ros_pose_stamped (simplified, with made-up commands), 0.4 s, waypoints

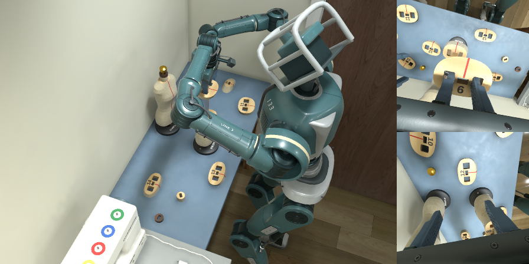R 457 -253 252, 0 21 -98, -100 0 0, 77. L 380 -71 394, 0 1 -100, 0 100 1, 29. Base. Camera 14 1032 1567, 21 -59 -78, -94 -34 0
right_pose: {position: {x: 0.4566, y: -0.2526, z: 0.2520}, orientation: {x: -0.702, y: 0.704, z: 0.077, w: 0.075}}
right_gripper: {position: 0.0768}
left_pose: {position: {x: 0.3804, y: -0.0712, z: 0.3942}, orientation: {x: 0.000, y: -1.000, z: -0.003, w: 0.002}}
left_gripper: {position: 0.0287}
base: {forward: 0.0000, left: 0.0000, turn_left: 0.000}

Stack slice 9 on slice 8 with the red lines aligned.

right_pose: {position: {x: 0.4566, y: -0.2525, z: 0.2520}, orientation: {x: -0.702, y: 0.704, z: 0.077, w: 0.075}}
left_pose: {position: {x: 0.3875, y: -0.1010, z: 0.3718}, orientation: {x: 0.000, y: -1.000, z: 0.000, w: -0.001}}
left_gripper: {position: 0.0000}
base: {forward: 0.0000, left: -0.0002, turn_left: 0.000}
